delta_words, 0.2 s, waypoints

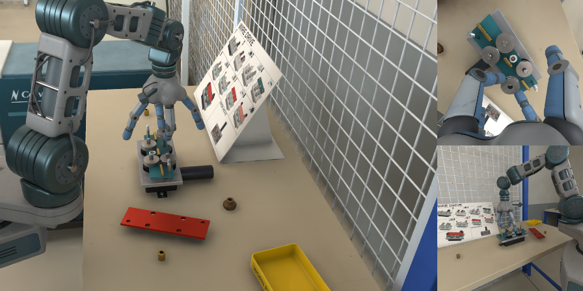R -103 655 1072, 0 100 0, -34 0 94, 34, tips 0 -26 157, 98 0 156, 0 26 157, -98 0 156. Base. Camera 773, 3 54 84, 100 -6 0

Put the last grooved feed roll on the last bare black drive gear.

R down 5 close 15t500509496i500500500m500485494r500500500 B500500500
